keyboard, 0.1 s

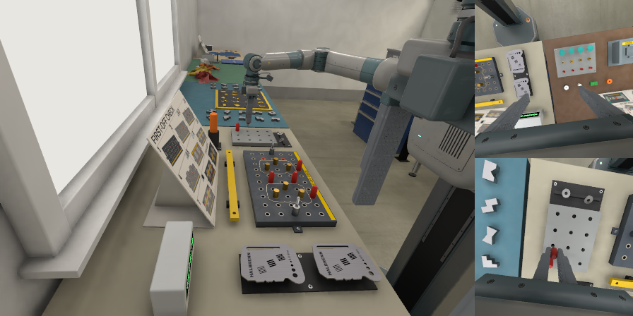R 77 421 1137, 0 100 0, 7 0 -100, 17. L 165 171 163, 0 100 0, 7 0 -100, 128. Base. Camera 485, 3 49 87, 100 -6 0

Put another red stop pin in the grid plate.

R> d3 r14 s17 x17
